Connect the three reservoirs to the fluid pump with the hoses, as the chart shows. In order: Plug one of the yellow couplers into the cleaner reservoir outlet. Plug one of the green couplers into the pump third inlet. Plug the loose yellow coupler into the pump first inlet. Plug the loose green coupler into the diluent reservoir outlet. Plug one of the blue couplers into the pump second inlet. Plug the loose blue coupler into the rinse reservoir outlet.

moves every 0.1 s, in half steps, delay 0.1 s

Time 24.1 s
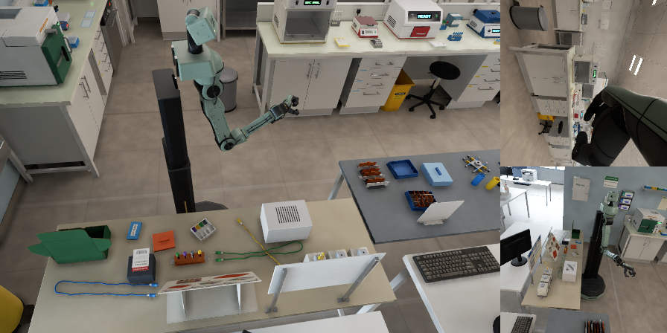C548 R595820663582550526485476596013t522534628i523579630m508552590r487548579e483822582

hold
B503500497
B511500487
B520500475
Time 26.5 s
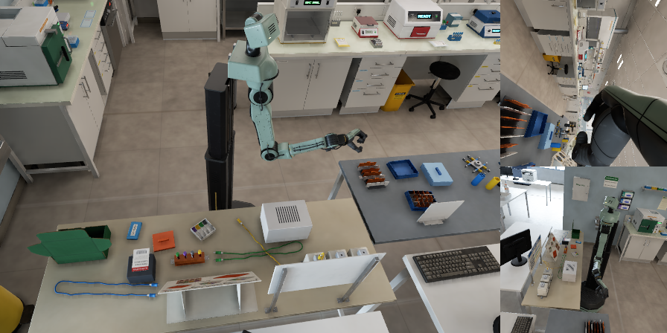C548 R685820581585550482534476591013t522534628i523579630m508552590r487548579e547822565

R499498502
hold
hold
R500500497t500499500i500501500 B500500500
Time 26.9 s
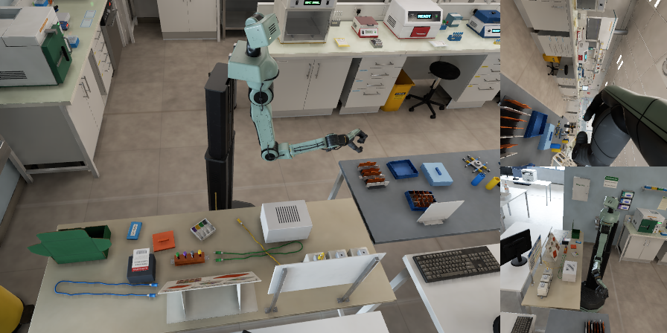C548 R685820581585550482533476591013t522534628i523579630m508552590r487548579e547822565

R491502489502506504500t500495500i499504500
R479506475503514510500t500494500i499506500
R465508460504524515500
R453510446508532520500
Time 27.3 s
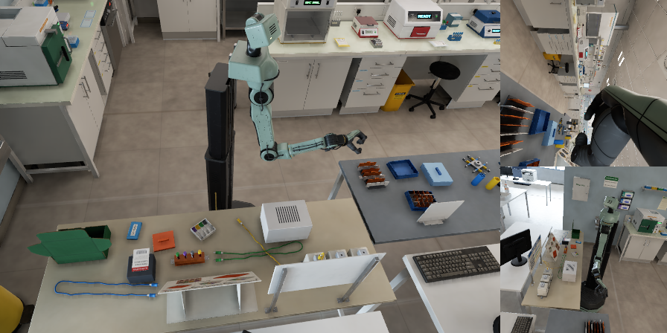C548 R683821578582553479539476589019t522530628i523583630m508552590r487548579e545822565

R440516429511540525500
R430520415516548529500
R419522400522556531500
R409522387528564530500
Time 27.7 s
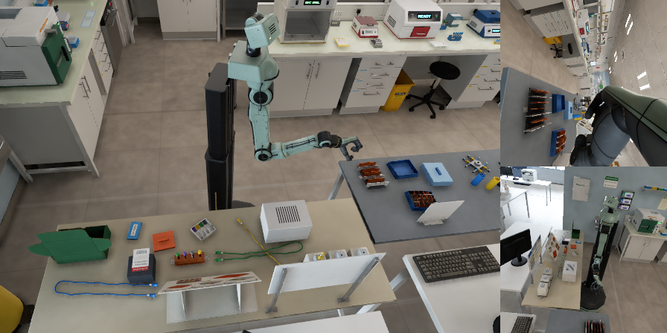C548 R669825563562569464567478571022t522528628i522585630m508552590r487548579e537823565

R401522384532570528500
R397522386532572523500
R396522391533574519500
R394520397534574515500
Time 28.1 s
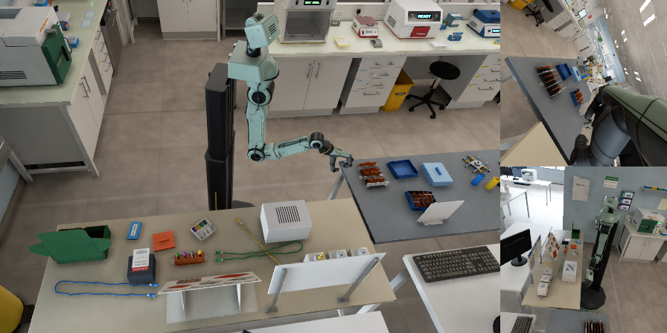C548 R646831538527588461595482524022t522528628i522585630m508552590r487548579e528824565

R389516400532576511500
R386514405530576507500
R386514412529576501500
R383514416528578498500
